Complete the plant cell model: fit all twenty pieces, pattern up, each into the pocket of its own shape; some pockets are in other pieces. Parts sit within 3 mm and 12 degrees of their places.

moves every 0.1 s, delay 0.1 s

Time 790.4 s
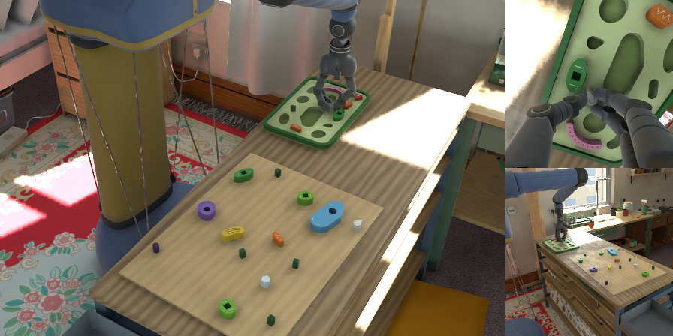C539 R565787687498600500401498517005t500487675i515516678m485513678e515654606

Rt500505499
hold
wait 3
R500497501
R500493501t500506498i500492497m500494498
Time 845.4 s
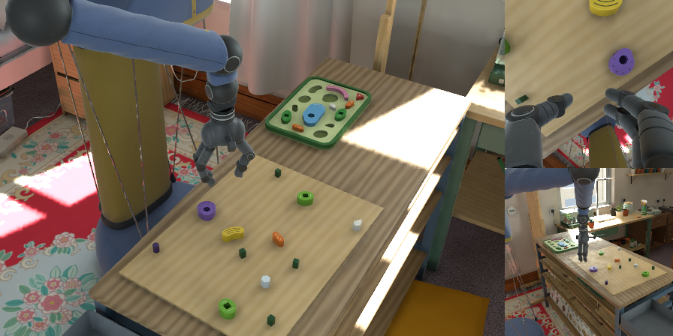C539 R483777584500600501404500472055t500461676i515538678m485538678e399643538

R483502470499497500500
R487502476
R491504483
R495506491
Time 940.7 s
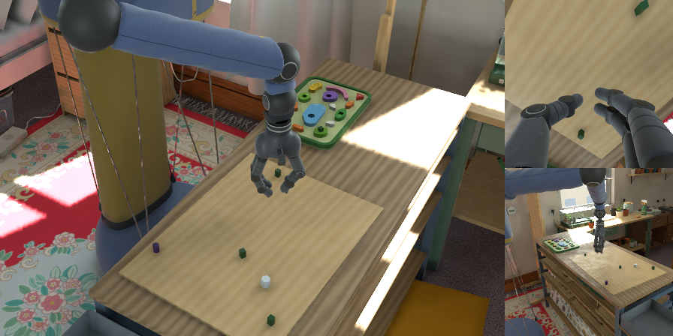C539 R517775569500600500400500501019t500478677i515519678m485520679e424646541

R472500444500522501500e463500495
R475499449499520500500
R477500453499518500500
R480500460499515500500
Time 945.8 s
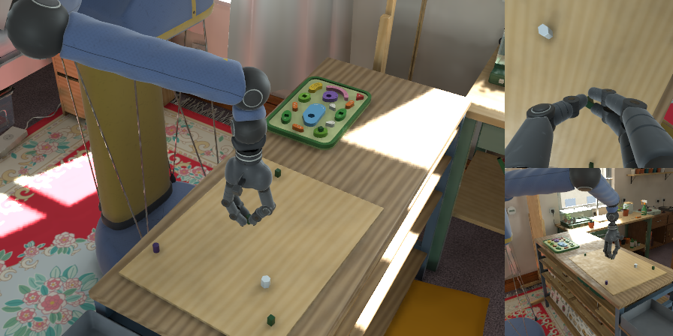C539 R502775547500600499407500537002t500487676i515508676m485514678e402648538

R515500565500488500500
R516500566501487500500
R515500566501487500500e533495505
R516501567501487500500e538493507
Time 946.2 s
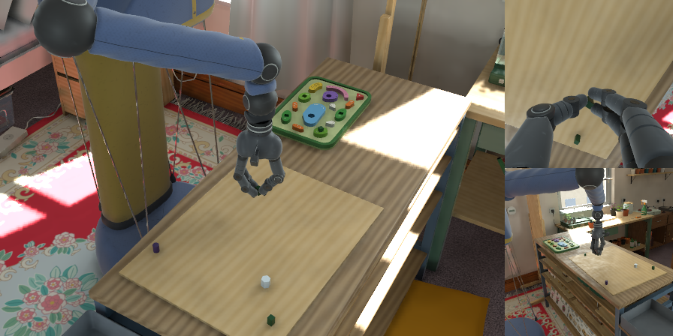C539 R508775574500600499402500519002t500487676i515508676m485514678e413648539

R515501567501487500500
R516501568501487500500
R516500567500487500500e548497514
R515500566500487500500e548495516
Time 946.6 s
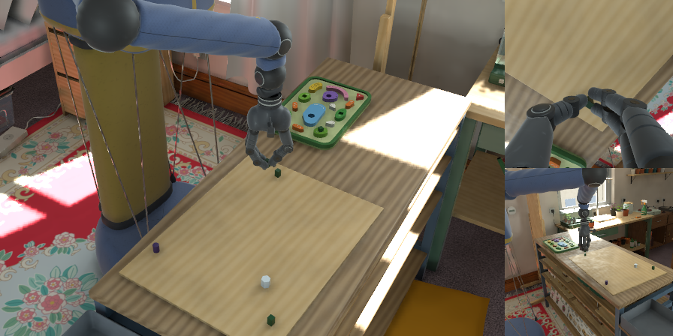C539 R514775602500600499400500500002t500487676i515508676m485514678e433647543

R515500567501487500500e549496519
R515501566501488500500e551498523
R516501566501488500500
R514501562501488500500
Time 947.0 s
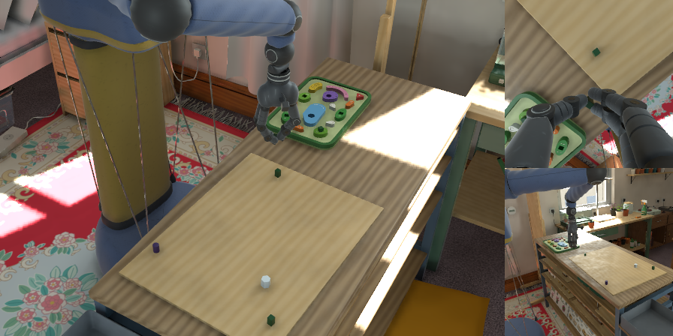C539 R520775630500600499402500481002t500487676i515508676m485514678e457647553

R513500559500488500500
R512501552500490500500e541496528
R511502548501491500500
R509501542501494500500
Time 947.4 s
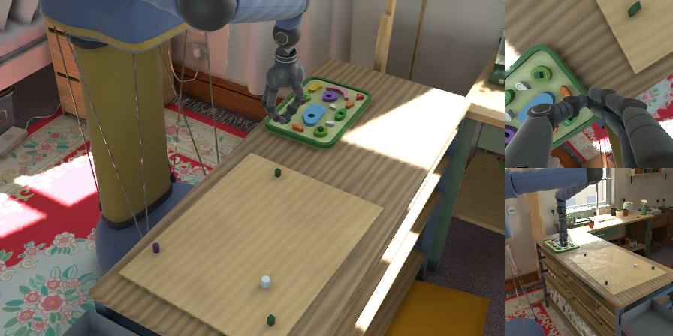C539 R525775654500600499406500465002t500487676i515508676m485514678e478648566

R508502536500496500500
R507504529
R505506524501499500500
R503508515
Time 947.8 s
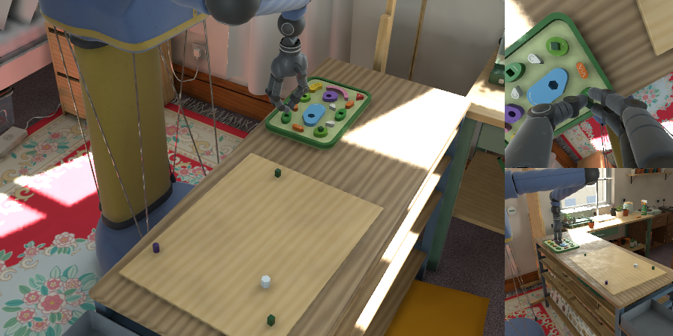C539 R528776668500600499408500460002t500487676i515508676m485514678e491650576

R501509507
R500507503
Rt500503499m500493497
R500501501
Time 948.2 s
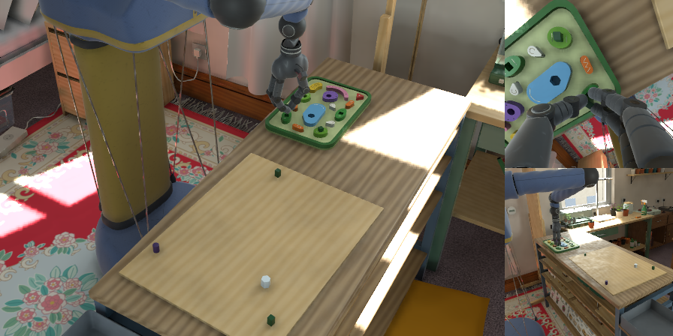C539 R529779671500600500408500460002t500487676i515508676m485514678e493653579

hold
hold
hold
R500501501499499500500
hold
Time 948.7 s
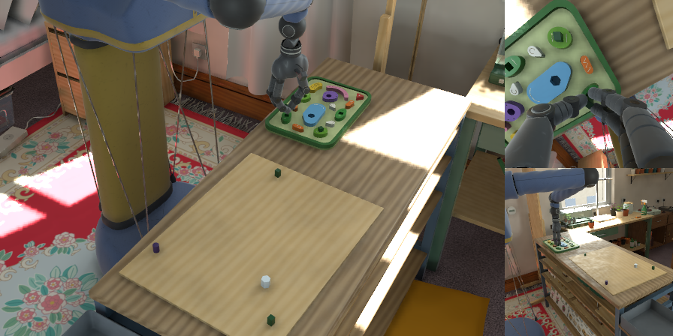C539 R529779671500600500408500460002t500486676i515508676m485513678e493653578

R500501501
hold
hold
R500502501
R500505501
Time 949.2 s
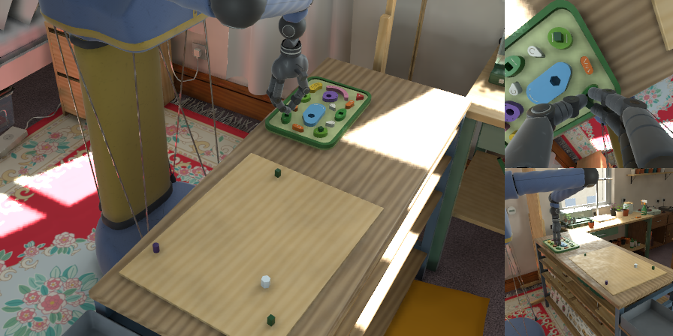C539 R529779671500600500409500459002t500486676i515508676m485513678e494653579

R500507502
R500506502
R501506501500499499500
R501506501e497495497
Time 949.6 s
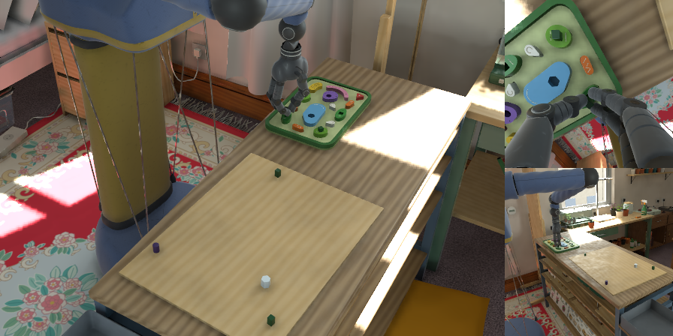C539 R529781671500600500409500459002t500486676i515508676m485513678e494655579

R500505501
R500504501
R500504501
R500504501
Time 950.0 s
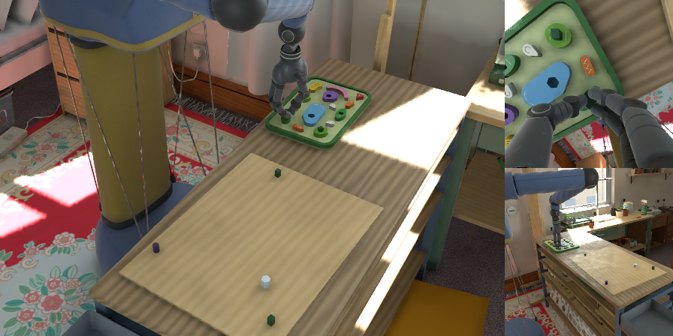C539 R529783671501600500409500458002t500486676i515508676m485513678e494655579

R500504501
R500504502
R500500501
hold
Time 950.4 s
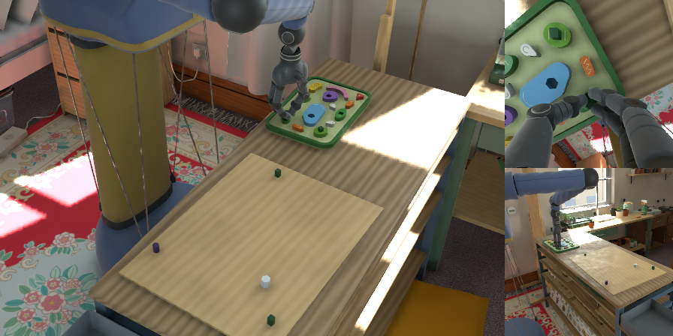C539 R529784671501600500409500458002t500486676i515508676m485513678e494656579

R500501501
hold
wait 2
Rt500502499m500496499
Rt500501500m500499500
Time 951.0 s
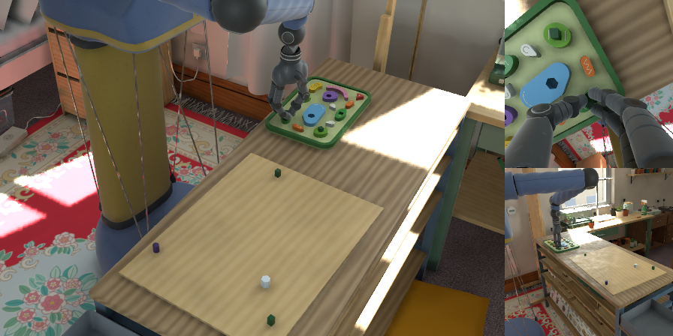C539 R529784671501600500409500458002t500486676i515508676m485513678e494656579

Rt500499500i500501500m500501500
Rt500498500i500503500m500502500
Rt500496500i500504500m500504500
Rt500494500i500508501m500506500
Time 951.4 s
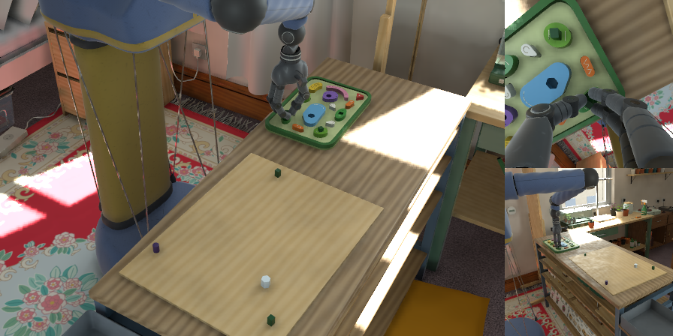C539 R529784671501600500409500458004t500485676i515509676m485515678e494656579

Rt500492500i500511501m500510500
Ri500510501m500510500
Rt500496500i500507501m500506500
Ri500504501m500501500
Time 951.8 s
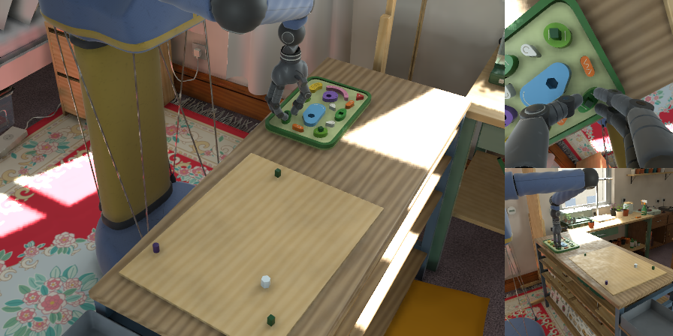C539 R529784671501600500409500458022t500477676i515519677m485523678e494656579

Rm500498500
R499500502
R499497502i500501500
R500490501
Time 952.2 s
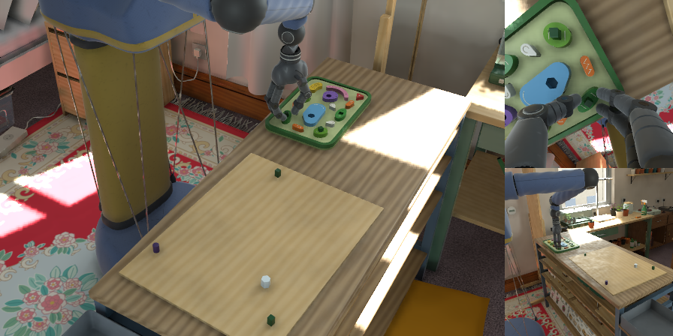C539 R529783671501600500409500458025t500475676i515522678m485524678e494656579

R500484497
R498483487500501501500
R496487476500504501500
R495491463500507500500
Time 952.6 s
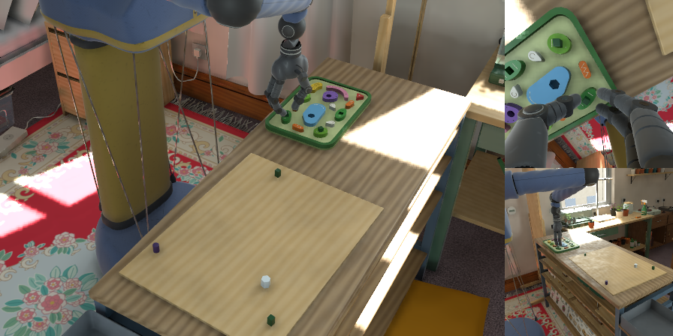C539 R529777667500600500409500459025t500475676i515523678m485523678e491651577

R494495455500511500500
R493499448500516500500e455490467
R493500442499520500500
R493500438499522500500
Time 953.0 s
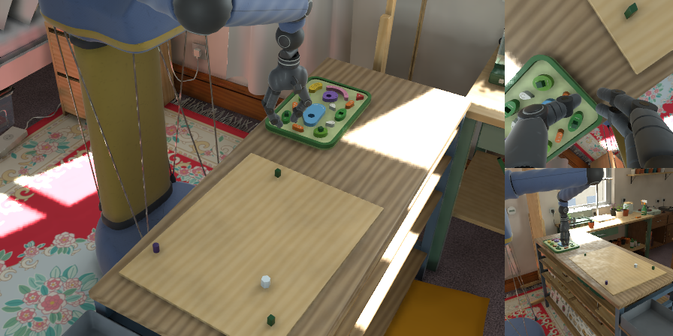C539 R526775646500600500402500478025t500475676i515523678m485524678e476649564

R492500436500523500500
R491500434500523500500e445495473
R491500435499523500500e450494478
R491500436499523500500e452496481
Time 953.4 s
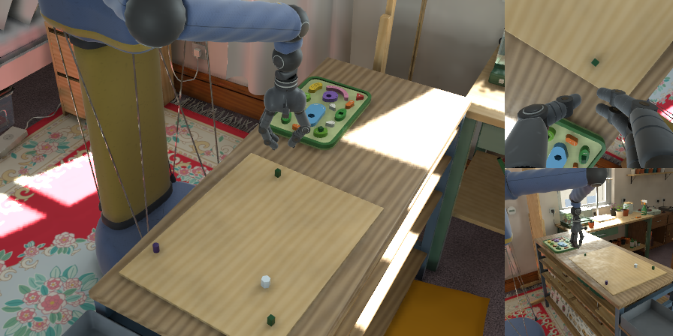C539 R524775618500600500401500512025t500475676i515523678m485524678e454649551

R492500436499523500500e455497484
R492500434499523500500e456498486
R492500435499523500500e461500489
R491500434499524500500e463498491
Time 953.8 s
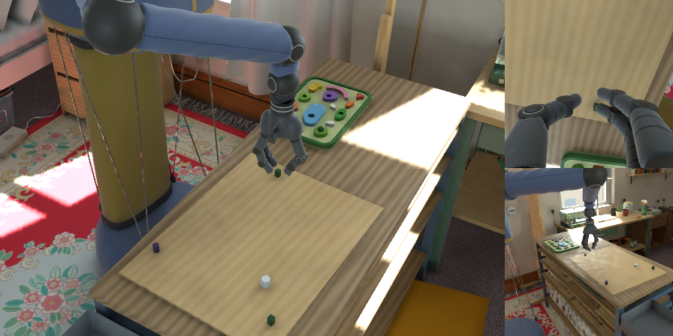C539 R521775589500600500411500545025t500475676i515523678m485524678e435649543

R491500435499524500500
R491499434499523500500
R492499435499523500500
R491500435499523500500e482501497
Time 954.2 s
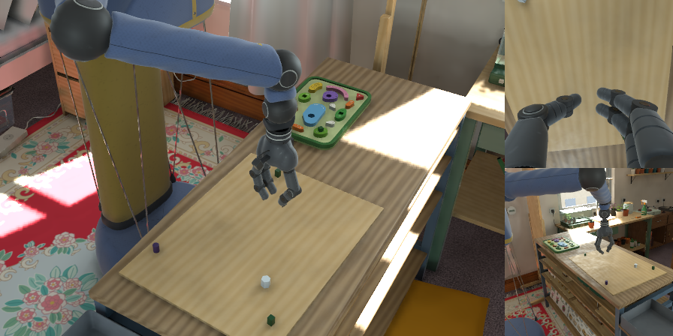C539 R517775560500600500432500573025t500475676i515523678m485524678e421650540

R492500437499523500500e486498498
R492500439499522500500
R493500443499520500500
R493499450498517500500
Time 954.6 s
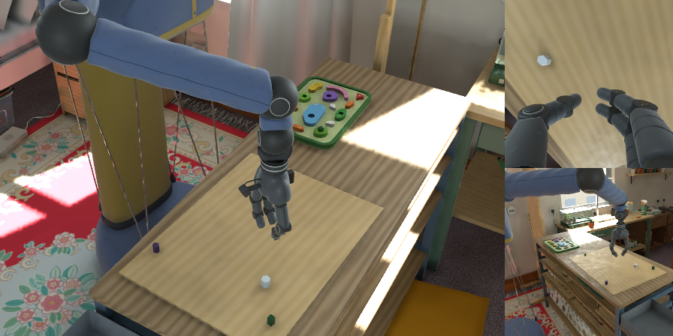C539 R514775533499600501459499591025t500475676i515523678m485523678e414651539

R494499456498514500500
R495501461499510500500
R496503468499506500500
R496504474498503500500
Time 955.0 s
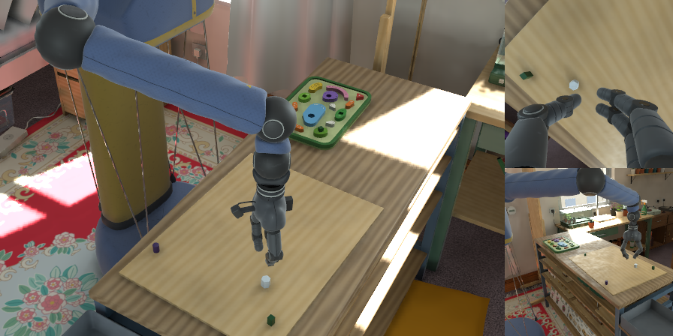C539 R513775514499600501477499597025t500475676i515523678m485523678e413654538

R497505481498502500500e506498501
R498508490499501500500
R500508497
R500506501
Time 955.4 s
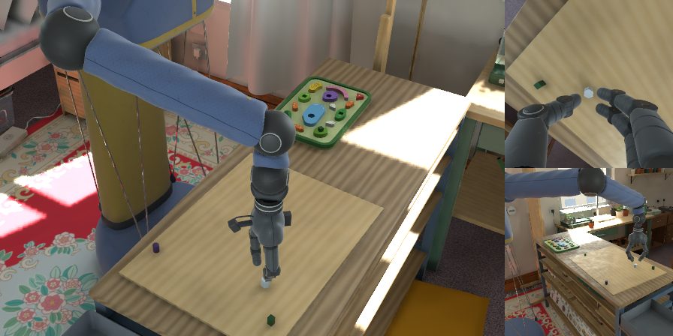C539 R511778506499600500480500598025t500475676i515523678m485523678e415654538

hold
hold
hold
R500500501
R500502501
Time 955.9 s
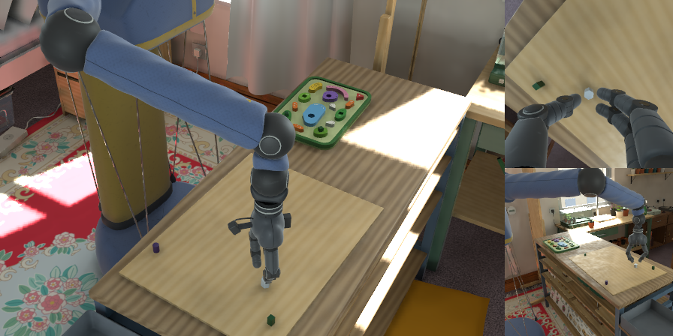C539 R512779506499600500480500598025t500475676i515523678m485523678e415655538

R500507501
R501511500
R500514500500500499500
R500513501
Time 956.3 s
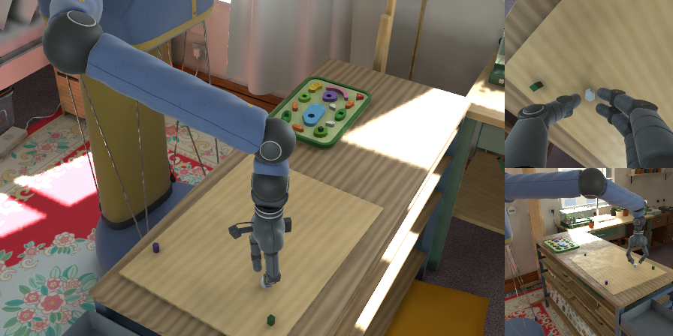C539 R512783506499600500480500598025t500475676i515523678m485523678e416657539

R499510501
R501505502
R500503502
hold
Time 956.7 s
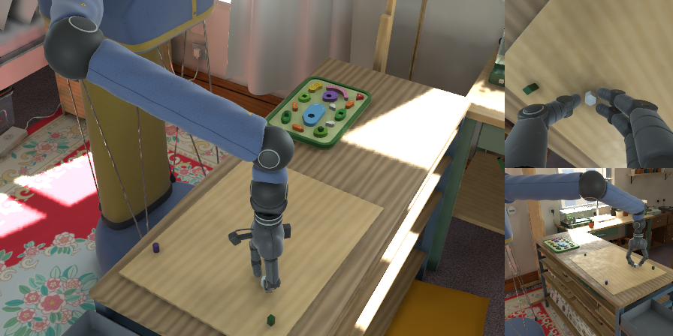C539 R512786506500600500480500598025t500475676i515523678m485523678e416659538

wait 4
R500499502
hold
hold
R499499501
hold
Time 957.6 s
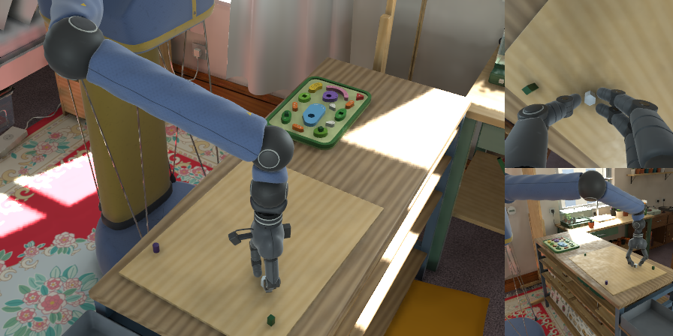C539 R512786506500600500480500598025t500475676i515523678m485523678e416660538

Rt500505500i500496500m500495500
hold
Rt500505500i500496500m500495500
Rt500505500i500495500m500495500
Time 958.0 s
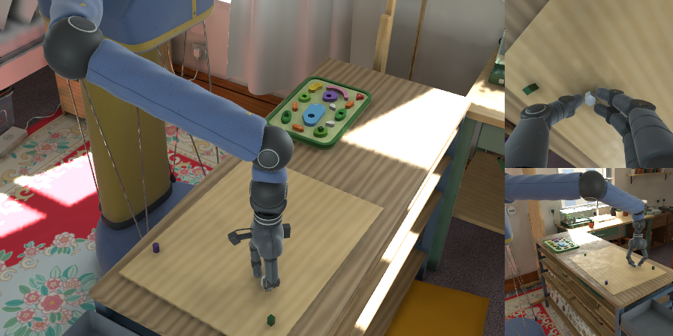C539 R512786506500600500480500598018t500480676i515520678m485520678e416659538

Rt500505500m500495500
Rt500505500i500495500m500495500
Rt500502500i500495500m500495500
Rt500499500i500495500m500500499
Ri500494500m500501500
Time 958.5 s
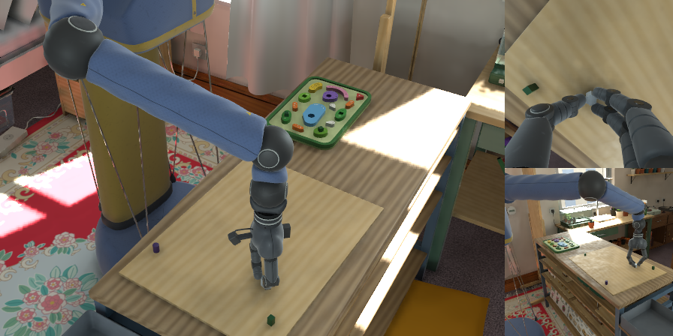C539 R512786506500600500480500598009t500484677i515516678m485515679e416659538

Ri500494500
Ri500493499
Rt500504498i500497498m500498499
Rt500507497i500495497m500495498
